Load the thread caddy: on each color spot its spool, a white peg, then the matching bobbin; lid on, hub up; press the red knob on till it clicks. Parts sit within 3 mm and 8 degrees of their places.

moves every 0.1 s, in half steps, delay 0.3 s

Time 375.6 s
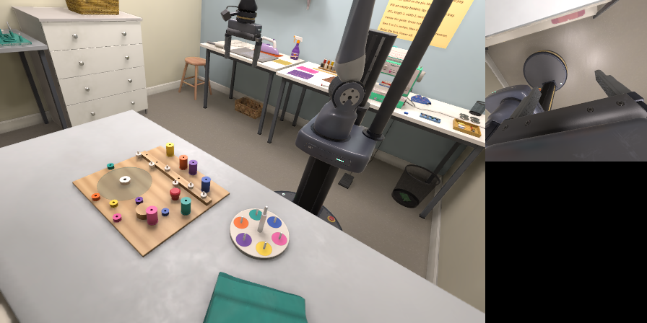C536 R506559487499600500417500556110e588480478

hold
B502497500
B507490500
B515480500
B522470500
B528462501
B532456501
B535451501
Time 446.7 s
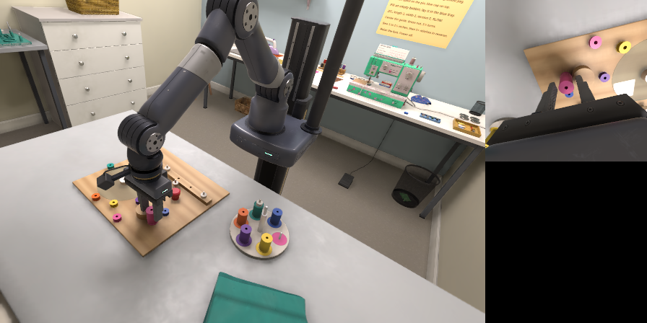C536 R460626358500600500418500557037e497514412

hold
hold
R501500502500500500494
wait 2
R499490503
R501478502
R501456502
R506436501500498500500
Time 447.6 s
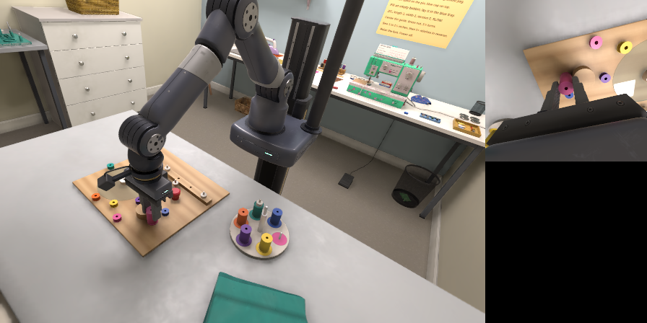C536 R460625358500600500418500557026e497514413

R516420502500496500500
R529412500500494500500
R548408499500490500500
R565416497500486500500
R582430496502482499500
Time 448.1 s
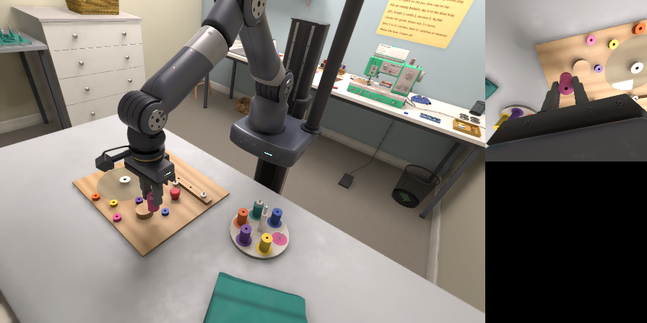C536 R464606358500600500416500554026e503505418

R593446496502480499500
R600462496500478500500
R605474495499476498500
R608486495499476498500
R609494494500476500500
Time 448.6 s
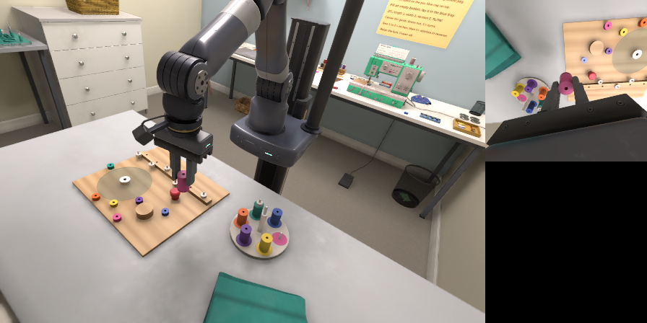C536 R486592356499600500408499540026e517494425

R606500494500476500500
R609508494501476497500
R606518497501476497500
R605528495500476500500
R598544495500478500500
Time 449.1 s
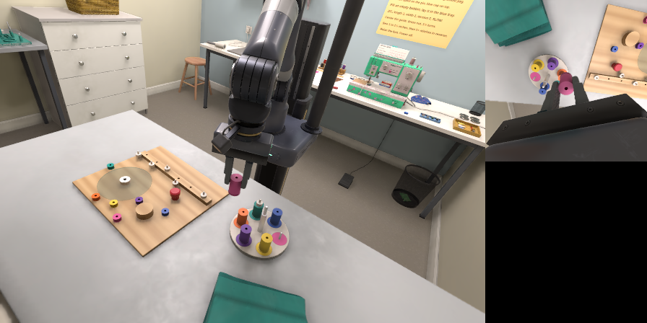C536 R515591354500600500402500518026e530490427

R588558494499480498500
R567570499499486498500
R545572499499490498500
R524564501
R511552502500498500500
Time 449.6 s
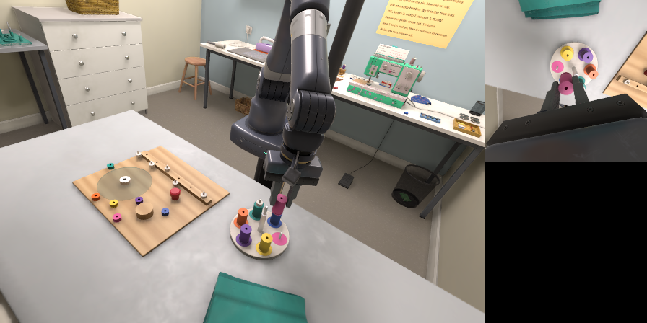C536 R540604353499600500400499499026e539494420

R504534502
R501522502
R499510503
R498502501499498498500
hold
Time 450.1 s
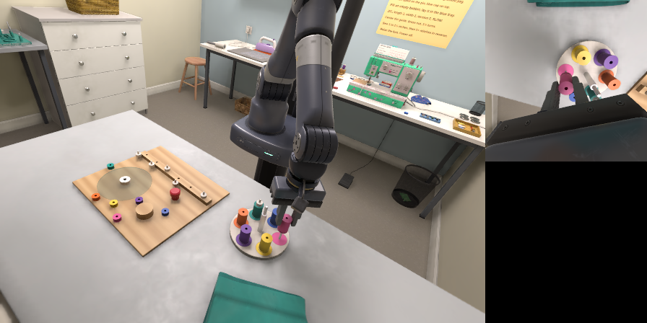C536 R544617353500600500400500497026e541499413

R499498503500500500500
hold
hold
hold
hold
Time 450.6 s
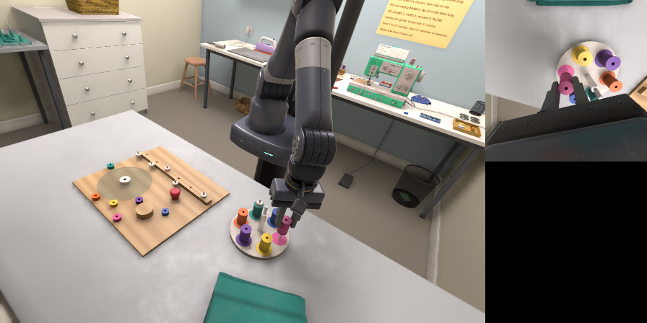C536 R544618353500600500400500496026e541500413

hold
R497498502
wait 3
R499500503
R499504503
R501508502
R499510503
R499510503
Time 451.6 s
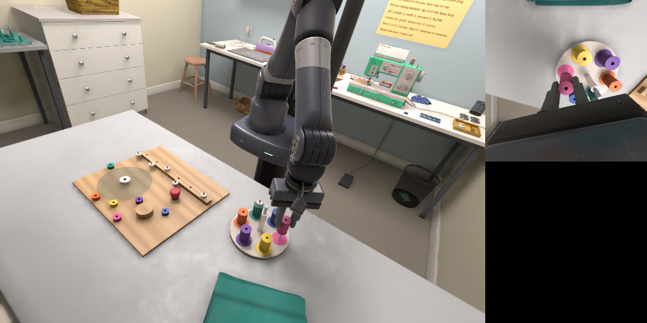C536 R544618353500600500400500496026e541500413

R499510503
R498510501
R499510503
R499508503
R499510503
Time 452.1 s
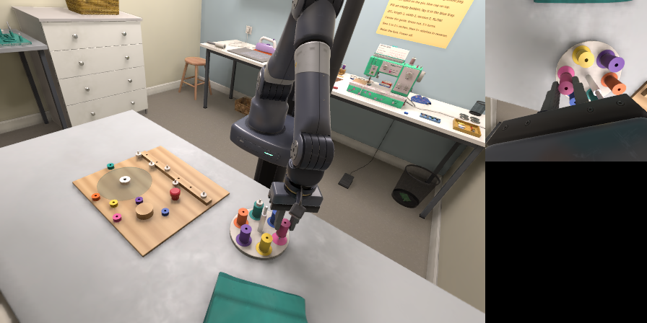C536 R544621353500600500400500496026e541501411

R498510501
R499510503
R499510503
R499510503
R499508503
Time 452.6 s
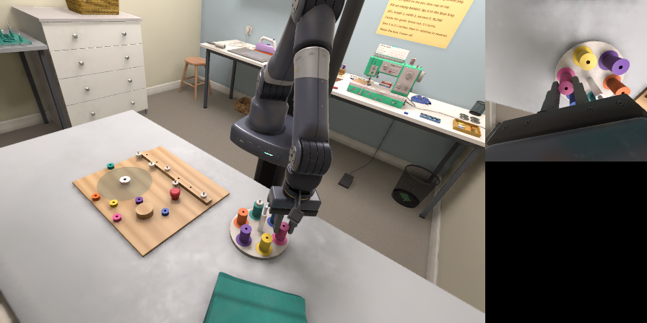C536 R544624353500600500400500496026e541503409

hold
R498502501
hold
hold
R498498501
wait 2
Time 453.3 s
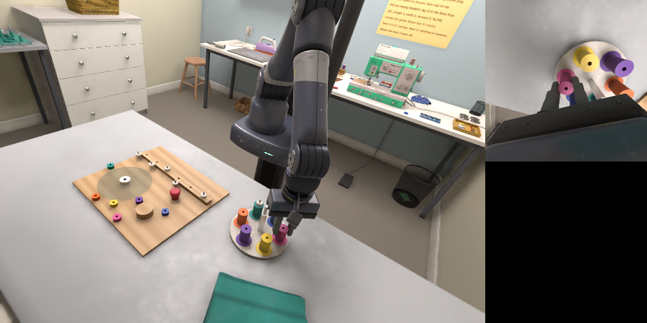C536 R544626352500600500400500496026e541504408

hold
R499498503500500500513
hold
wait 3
R499494503
R499488503
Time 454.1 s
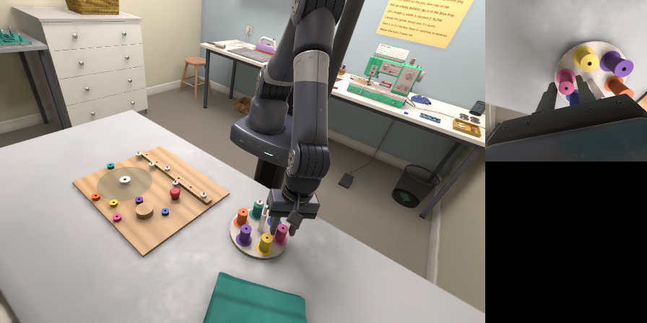C536 R544626353500600500400500496039e541504408

R499478503
R498470501
R497456502
R492442506500502500490
R481426511500506500500
R469420518500510500500
